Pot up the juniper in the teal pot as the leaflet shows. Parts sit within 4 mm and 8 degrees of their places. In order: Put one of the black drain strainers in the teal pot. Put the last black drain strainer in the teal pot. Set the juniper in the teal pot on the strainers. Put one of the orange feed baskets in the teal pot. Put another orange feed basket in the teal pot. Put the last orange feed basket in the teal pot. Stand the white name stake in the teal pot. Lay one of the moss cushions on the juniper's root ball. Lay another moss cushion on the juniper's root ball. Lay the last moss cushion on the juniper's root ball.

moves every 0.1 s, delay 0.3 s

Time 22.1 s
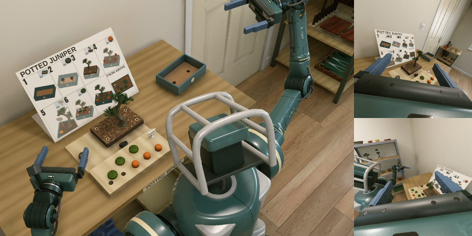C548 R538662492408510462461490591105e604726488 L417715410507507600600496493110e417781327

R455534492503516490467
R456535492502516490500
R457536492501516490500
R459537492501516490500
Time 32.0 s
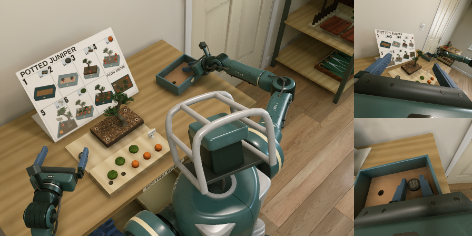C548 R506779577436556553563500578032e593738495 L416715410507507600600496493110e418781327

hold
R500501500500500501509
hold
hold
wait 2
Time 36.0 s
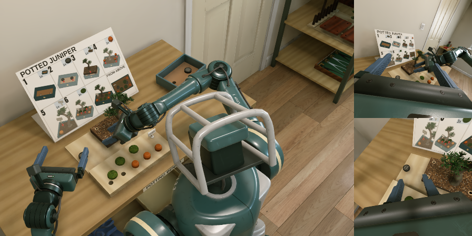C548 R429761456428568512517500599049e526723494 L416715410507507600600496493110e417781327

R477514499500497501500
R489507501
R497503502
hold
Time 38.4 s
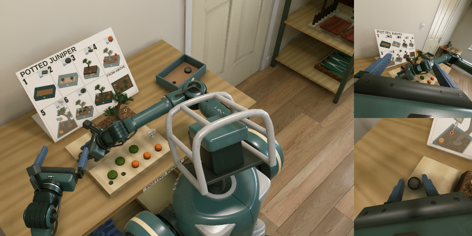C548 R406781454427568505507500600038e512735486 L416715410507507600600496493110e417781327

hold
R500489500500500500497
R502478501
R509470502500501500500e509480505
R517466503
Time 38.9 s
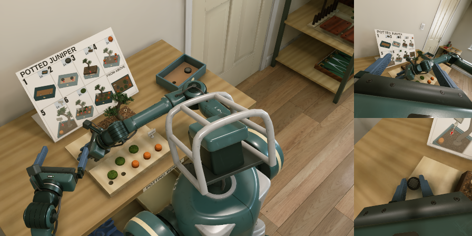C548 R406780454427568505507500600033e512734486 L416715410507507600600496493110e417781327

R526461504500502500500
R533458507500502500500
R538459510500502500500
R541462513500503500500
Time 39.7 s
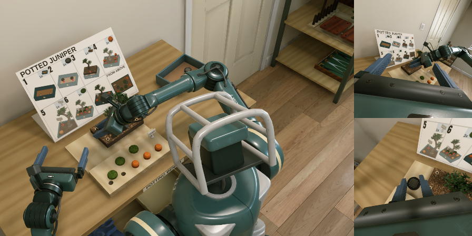C548 R430750461427568509513500599032e533717495 L416715410507506600600496493110e417781327

R545489535500504500500
R543493539500505500500e553506505
R540497543500506500500e551509502
R537500545500506499500e547510499
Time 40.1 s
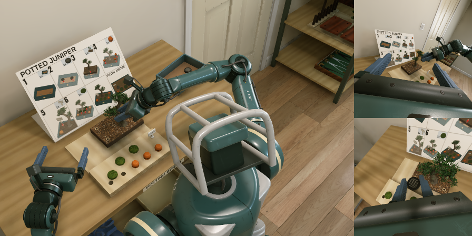C548 R449742473428568513518500598032e554716500 L416715410507506600600496493110e417781327

R534503548500505499500
R531505550500505500500
R529507551500506500500
R528508551500506500500
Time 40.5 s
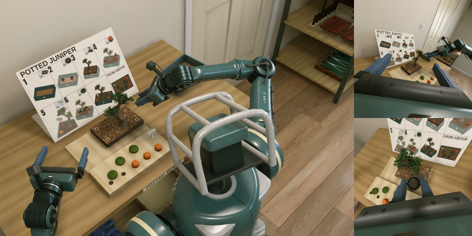C548 R466742494429568520527500596032e574721500 L416715410507506600600496493110e417781327

R527510551501505500500
R527512551501505500500
R526515550500506500500
R526517549500506500500e517506493
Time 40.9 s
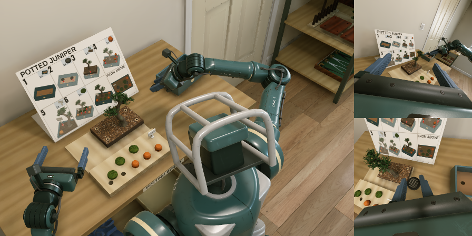C548 R476745513430567525533500594032e587727497 L416715410507506600600496493110e417781327

R526520549500505500500
R527521547500505500500
R526524543500505499500
R525523540501504500500
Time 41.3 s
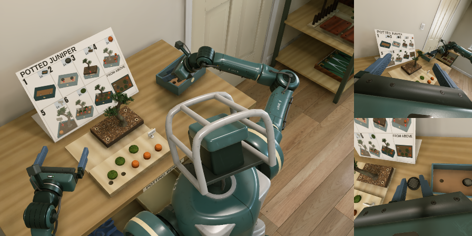C548 R487752534432567530540500592032e594731495 L416715410507506600600496493110e417781327

R519519531501503500500
R514514521
R507507510500501500500
R503502503500501500500
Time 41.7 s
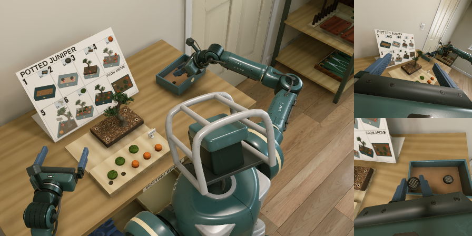C548 R497761550434567534545499589032e597734493 L416715410507507600600496493110e417781327

R500500500
hold
hold
hold
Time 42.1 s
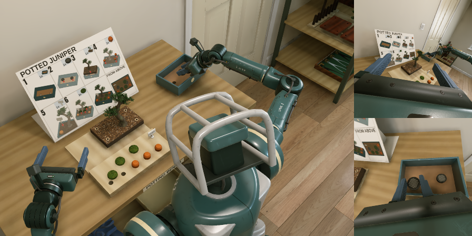C548 R499763553435567535546499589032e597734493 L416715410507507600600496493110e417781327

hold
R495506502
R489512505
R485517507
R484517508
R487517507
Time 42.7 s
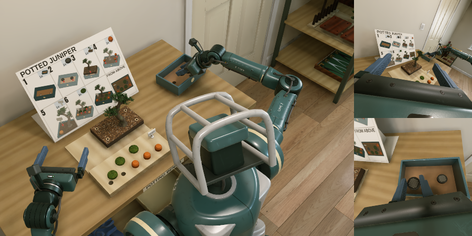C548 R497765554435568535546499589032e595735494 L416715410507506600600496493110e417781327

R490515505499500500500
R494514503
R497512502500500500500
R499512500
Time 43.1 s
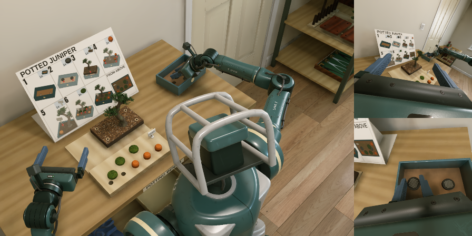C548 R491772557435568534546500589032e590736497 L416715410507507600600496493110e417781327

R499512500
R500512500
R500511500e499500501
Re500498501
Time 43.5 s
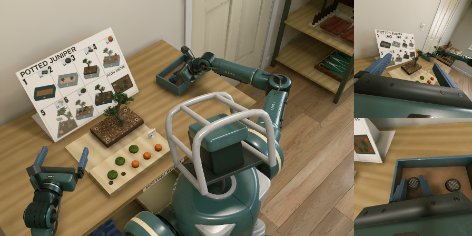C548 R490777557435568534546500589032e589737497 L416715410507507600600496493110e417781327

R500501500
hold
hold
hold
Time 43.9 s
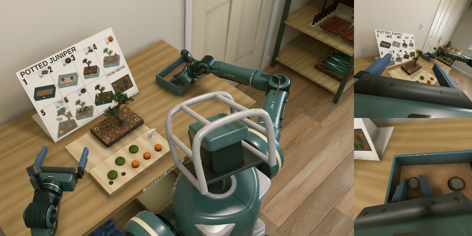C548 R490780557435568534546500589032e589737497 L416715410507507600600496493110e417781327

R500500500500500500509
hold
hold
hold
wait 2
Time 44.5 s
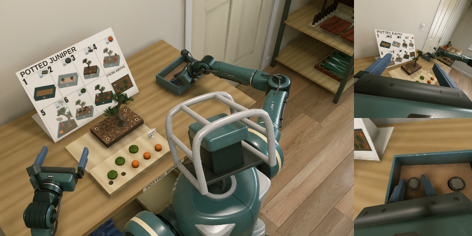C548 R490780557435568534546500589041e589737497 L416715410507507600600496493110e417781327

R501490500
R501479499
R500469497500497501500
R498466495501494502500
R495466491502490504500
R490468485502486506500
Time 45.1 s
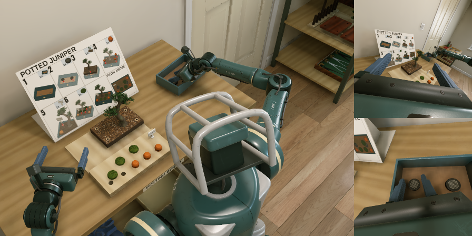C548 R491773557434567533545500589041e589736497 L416715410507506600600496493110e417781327

R487473481502483507500
R485477479502482508500
R484481477501482508500
R482484475500483508500
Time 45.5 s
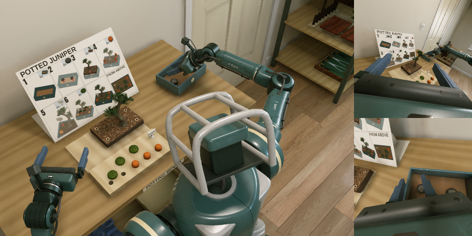C548 R486758550423560520525500597041e590735497 L416715410507506600600496493110e417781327

R481489474500483507500
R480492474500482507500
R479495474499482508500e487504506
R478497472499483508500
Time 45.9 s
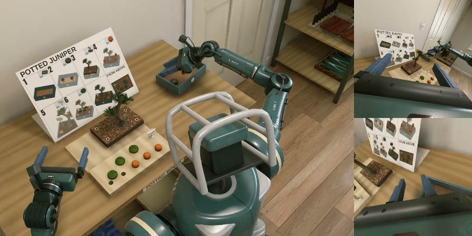C548 R480752541415552502503501600041e588736498 L416715410507507600600496493110e417781327

R478500472499483507500
R477502472498482507500
R477503472497482507500
R477504471497483507500
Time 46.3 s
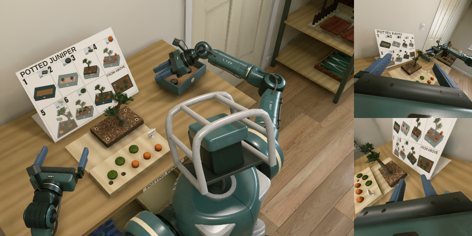C548 R471751529412543479477501597041e582738500 L416715410507506600600496493110e417781327

R477505470497483507500
R477506470496483506500
R477506469496482506500
R477507468496483506500
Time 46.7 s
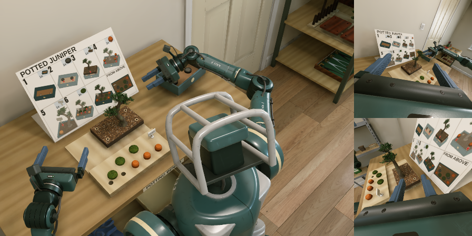C548 R462753517416532456453501588041e571744502 L416715410507507600600496493110e417781327

R478506468495483505500e465508498
R481506469495485504500
R485504475497488503500
R490504483498492502500
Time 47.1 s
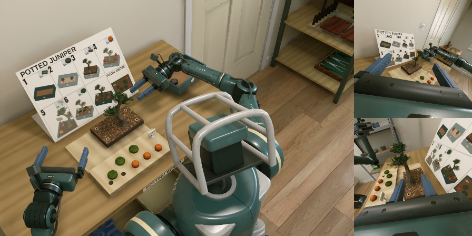C548 R452755504428522434433501574041e556749502 L416715410507507600600496493110e417781327

R495501492499496501500
hold
hold
R500500500
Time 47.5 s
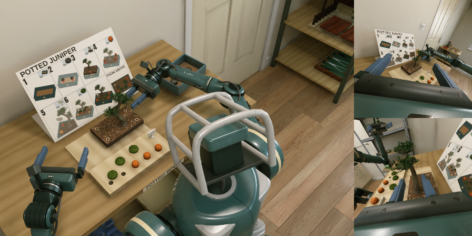C548 R448757496437518425424501564041e548750501 L416715410507507600600496493110e417781327

hold
Re500492502
Re502487502
Re501482503
Re501484502
Re499484502
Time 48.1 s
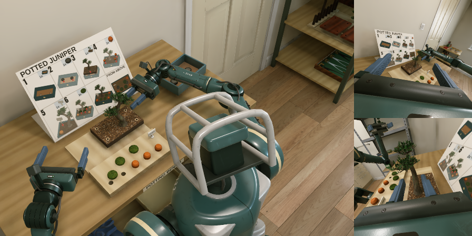C548 R447757496437518425424502564041e548748501 L416715410507507600600496493110e417781327

Re499482501
Re498481501
Re496482499
Re496484499 Le499500500
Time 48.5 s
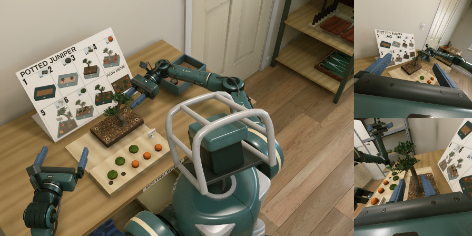C548 R448757496437518425424502564041e548741502 L416715410507507600600496493110e417781327

hold
hold
hold
R494505492500499500500
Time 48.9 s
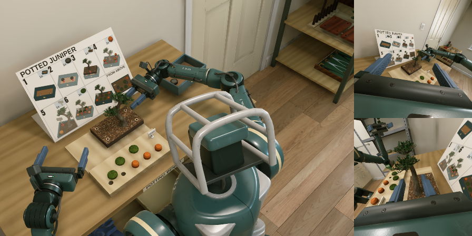C548 R447757496437518425424502565041e547734502 L416715410507507600600496493110e417781327

R487509485
R483511480e488503498
R483509481500500501500e488502498
R484505483
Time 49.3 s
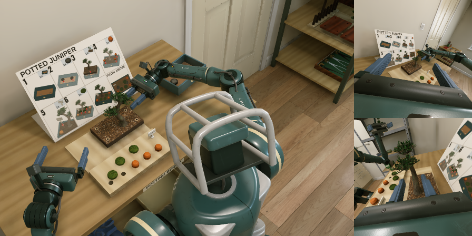C548 R446758494437518424423502564041e545735501 L417715410507507600600496493110e417781327

R487503486500500500500
R493501491
hold
R500500500
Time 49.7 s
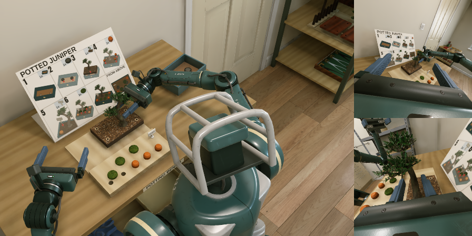C548 R438761486437517424423501564041e541736500 L416715410507507600600496493110e417781327

hold
R500500500500500500477
hold
hold
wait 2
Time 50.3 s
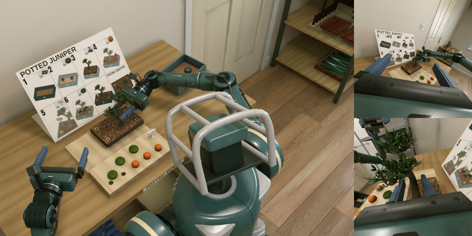C548 R438761485437517424423501564041e541736500 L416715410507507600600496493110e417781327

hold
hold
hold
hold
hold
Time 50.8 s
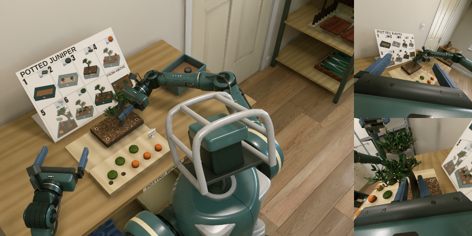C548 R438761485437517424423501564019e541736500 L416715410507507600600496493110e417781327

R500500500500500500494
hold
hold
hold
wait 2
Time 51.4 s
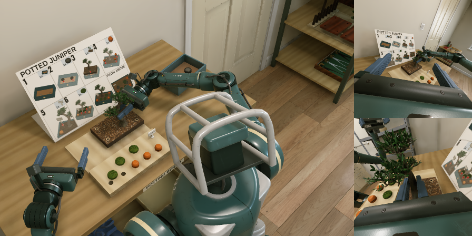C548 R438761485437517424423502564019e541736500 L416715410507506600600496493110e417781327

R500490500
R500480500
R500473502500504501500
R501475503500508501500
R501480506500512501500
R501483508500515501500
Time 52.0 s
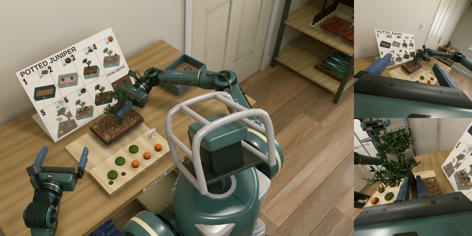C548 R438755485436518425424502565018e542733501 L416715410507507600600496493110e417781327

R502486509500517501500e528487502
R503487509500517501500e526488501
R504487510500516500500
R504488510500516500500
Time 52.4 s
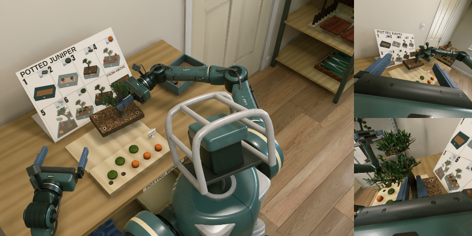C548 R438748489420517443442501582018e553728502 L416715410507507600600496493110e417781327

R504489511500516501500
R505490510500516501500
R505490511500517500500
R506490511500517500500
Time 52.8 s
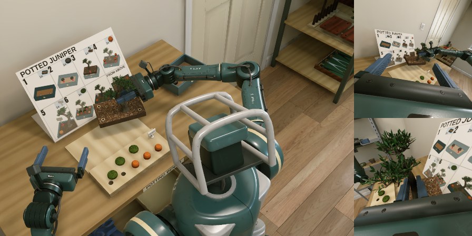C548 R440744493408517463463501593018e563725502 L416715410507507600600496493110e417781327

R506491512500516501500
R506492512500516501500
R506492513500516500500
R507492512501516500500
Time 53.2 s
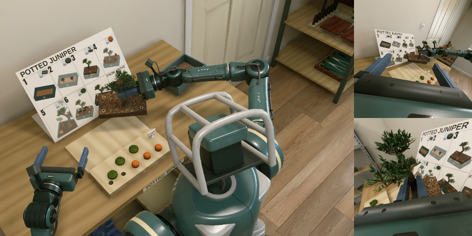C548 R442741497403517484484502599018e569721501 L416715410507507600600496493110e417781327

R507493513501517500500
R507493514500517501500
R507493514500516501500
R508494514500516500500
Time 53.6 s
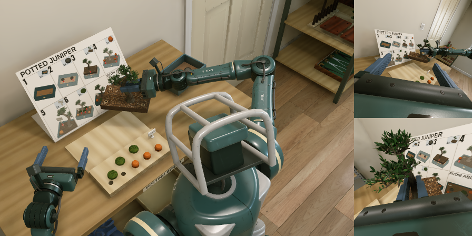C548 R445739503402517508508501600018e572715499 L416715410507507600600496493110e417781327

R508494514500517500500
R508494515501517501500
R508494515501516501500
R509494516500516500500
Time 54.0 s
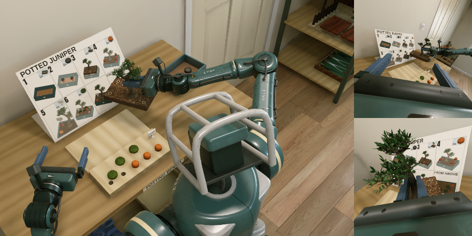C548 R448736509407517531532502595018e572710497 L416715410507507600600496493110e417781327

R509494515500516500500
R508495516500517500500
R508495517501517501500
R509495517501517501500
